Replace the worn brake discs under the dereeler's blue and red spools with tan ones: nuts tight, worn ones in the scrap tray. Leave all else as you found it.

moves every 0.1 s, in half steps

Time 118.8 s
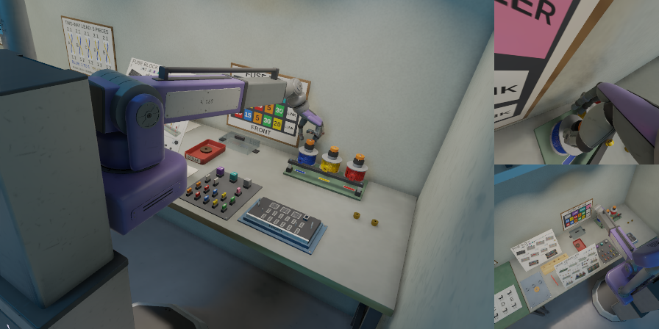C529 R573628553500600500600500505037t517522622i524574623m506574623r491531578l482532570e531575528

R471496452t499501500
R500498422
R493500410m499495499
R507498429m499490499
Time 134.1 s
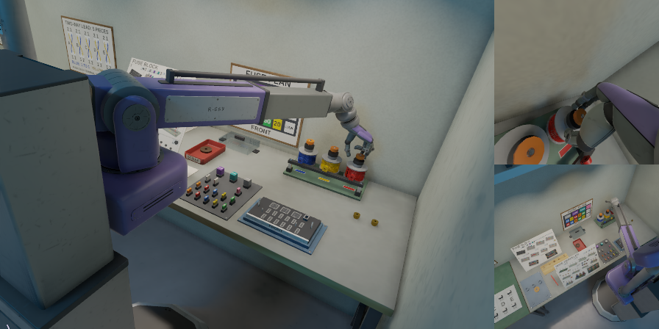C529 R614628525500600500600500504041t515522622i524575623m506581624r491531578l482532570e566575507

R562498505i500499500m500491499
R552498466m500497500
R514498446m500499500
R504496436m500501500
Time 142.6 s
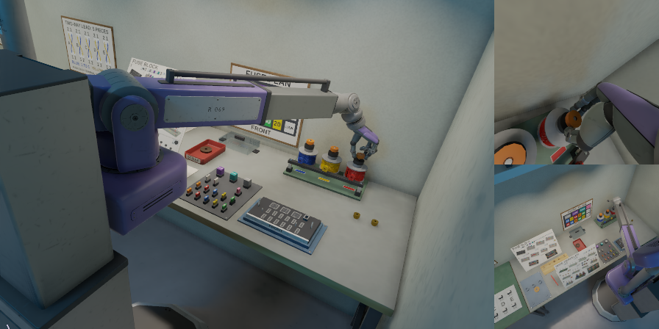C529 R619627520500600500600500505027t515523622i524566623m506566623r491531578l482532570e570574502

Rt500505499i499497499m500498499
Rt501512498i499494499m500496498r500499497l501500498
Rt501517496i499491498m500493497r500499496l502499496
R497496500r500499496
R497494500t502516496i498490498m499491497r500499496l502500496
R499492498500484500500i498490498r500499496l502500496
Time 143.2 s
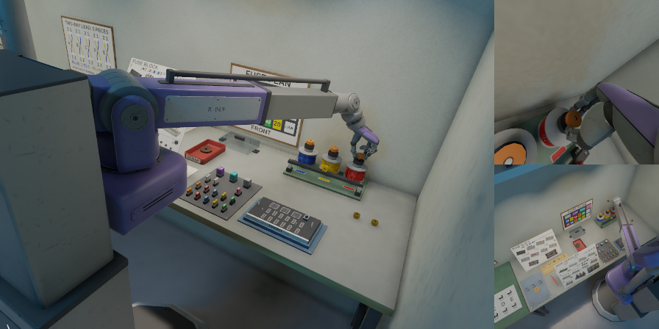C529 R619627520500600500600500505024t515526622i524565623m506565623r492530574l483531566e570574502

R499492498500458500500t502517494i498489497m499490496r500499496l501500496
R499490498500440500500t502518494i499488497m500490496r500499496l501499496
R497490500503434500500t500518494r500499496l500499496
R499492498503436500500m500492497r500499496l500500497
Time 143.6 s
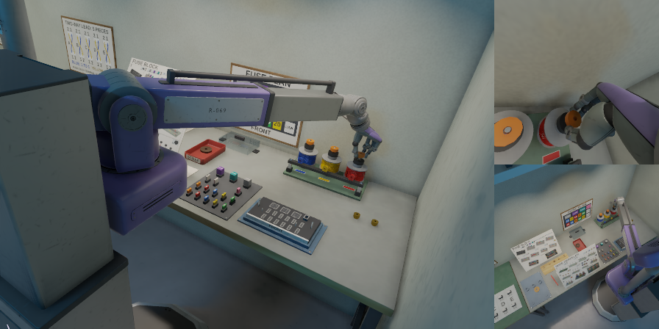C529 R619626520500600500591500541022t515527622i524565623m506564623r492529570l484530560e573573493

R498492497500440500500r500499496
R498486497500454500500r500500496l500501498
R499484498503472500500
R499480498501488502500
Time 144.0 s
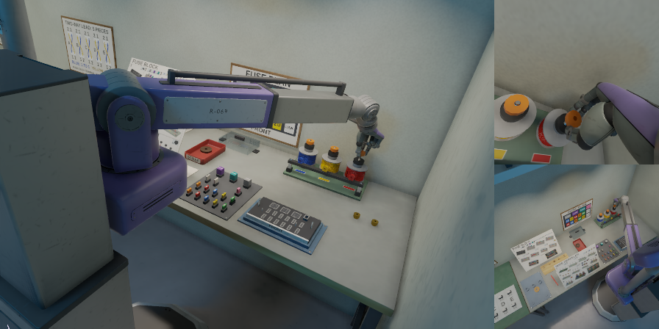C529 R619624520500600500572500569022t515527622i525565623m506564623r492529566l483531557e578572487

R498476497t502515495i498490498m500493497r500500497
R497480500500500500500t501513496i498492498m500494498
R499490498
R499496498
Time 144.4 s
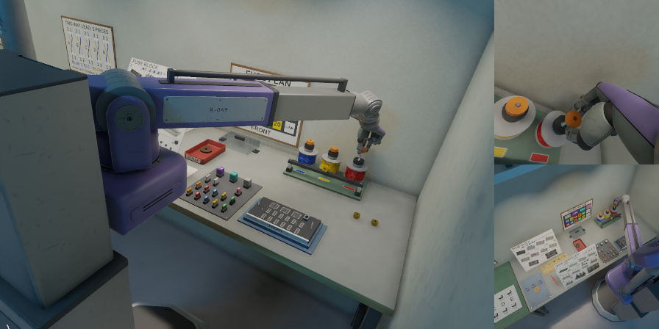C529 R619620520500600500571500570023t515526622i524565623m506564623r492528564l483531556e579569487

hold
hold
R498480497
R494462492500496500500
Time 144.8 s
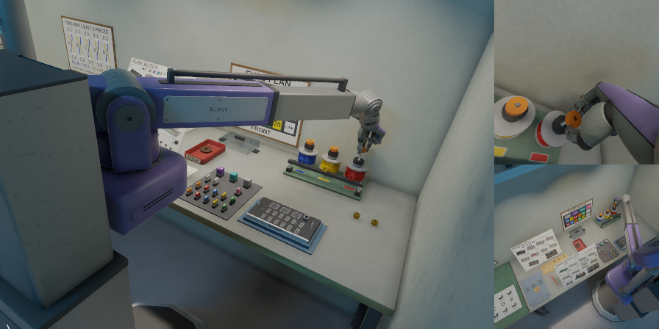C529 R619619520500600500571500570023t515526622i524565623m506564623r492528564l483531556e579567487

R477462470500480500500
R457478445500466500500
R442514424501454502500t501514496i499491498
R437548413501446502500t501516495i499490498m500493497
